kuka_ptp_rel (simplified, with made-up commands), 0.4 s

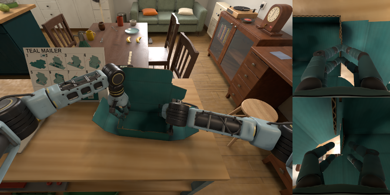R joints 59 38 -82 113 23 -82 -6, 523 -112 80, 65 -6 -76, 11 99 2, 31, tips 18 -23 130, 19 25 132, -19 24 131, -19 -24 131. L joints 73 28 -82 81 78 -90 -45, 510 121 75, -6 0 -100, 12 99 0, 0, tips 18 6 130, 19 -3 129, -19 -6 129, -19 4 130. Torso joints 734. Base. Head 0 47. Camera 127 -1 595, 68 0 -73, 0 -100 0

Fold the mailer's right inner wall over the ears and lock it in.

R: PTP_REL {A1 0.21, A2 -0.12, A3 0.13, A4 0.21, A5 0.62, A6 -0.66, A7 -0.25}
R: GRIP(52.3)
R: SET_middle({middle_x 0.0, middle_y 1.4, middle_z 0.3})
R: SET_ring({ring_x 0.0, ring_y -1.1, ring_z 0.3})
L: GRIP(0.1)
